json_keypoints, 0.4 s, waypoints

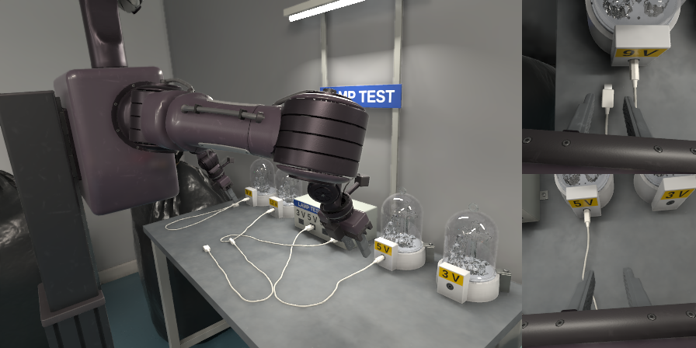R 470 -300 932, 48 0 -88, 0 -100 1, 37. L 564 473 843, 45 -5 -89, -10 -99 0, 38. Base. Camera -113 -792 1329, 53 81 -26, 82 -57 -7
{"right": {"points": [412.5, -299.6, 1037.2, 469.5, -271.5, 931.5, 469.5, -329.0, 931.8]}, "left": {"points": [510.5, 478.5, 950.1, 561.3, 444.0, 843.0, 567.2, 501.6, 843.0]}, "base": [0.0, 0.0, 0.000]}

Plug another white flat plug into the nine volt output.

{"right": {"points": [412.3, -299.8, 1037.5, 469.4, -271.5, 931.9, 469.4, -329.0, 932.1]}, "left": {"points": [514.4, 477.4, 923.9, 566.5, 444.5, 816.9, 570.6, 502.2, 816.8]}, "base": [-0.2, -0.1, 0.000]}
